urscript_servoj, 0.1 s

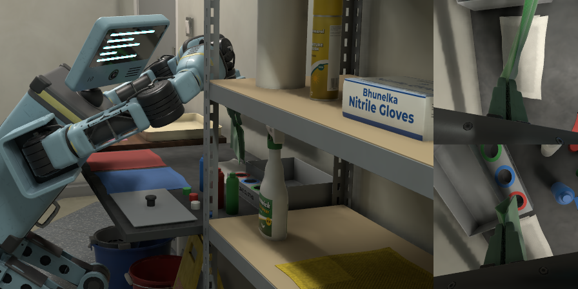R joints 153 12 -82 73 95 -102 148, 604 -41 205, 28 -1 -96, -96 -7 -28, 3. L joints 155 30 -85 87 -82 101 152, 593 151 203, 28 0 -96, -96 -7 -28, 3. Torso joints 201. Base. Camera 534 -1975 576, 1 98 -22, 100 0 1
servoj([2.6784, 0.2038, -1.4301, 1.2696, 1.6527, -1.7782, 2.5793]) # right
rq_move(249) # right
servoj([2.7113, 0.5189, -1.4786, 1.5120, -1.4297, 1.7564, 2.6567]) # left
rq_move(249) # left
set_torso([0.201])
set_base([0.000, 0.000, 0.0000])

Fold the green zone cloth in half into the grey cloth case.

servoj([2.6700, 0.2326, -1.4342, 1.2233, 1.6269, -1.7842, 2.4512]) # right
rq_move(255) # right
servoj([2.7054, 0.4390, -1.4793, 1.4283, -1.4392, 1.7426, 2.7004]) # left
rq_move(255) # left
